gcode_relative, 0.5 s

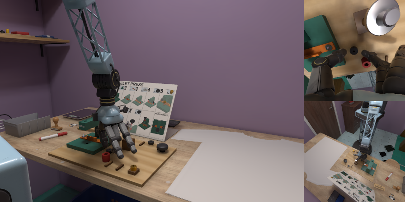R 616 409 47, 0 0 -100, -9 -100 0, 43, tips 0 -35 176, 30 124 158, 0 32 178, -30 123 159. Base. Camera 140 -244 405, 73 65 -21, 66 -75 0

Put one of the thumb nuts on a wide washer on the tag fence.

G91 G1 X0.3 Y0.3 Z-6.9 A0.0 B0.0 C0.0 S26.4
M100 (thumb) 0.0 6.8 -0.1
M100 (middle) 0.0 -5.7 0.0
